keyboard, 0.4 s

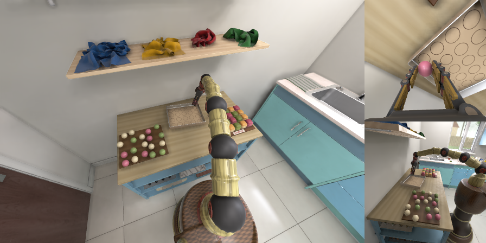R 131 803 898, -21 97 11, -49 -1 -87, 42. Base. Camera 1742, 0 77 63, 100 0 0

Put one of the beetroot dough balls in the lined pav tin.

> a2 f1 s2 x1
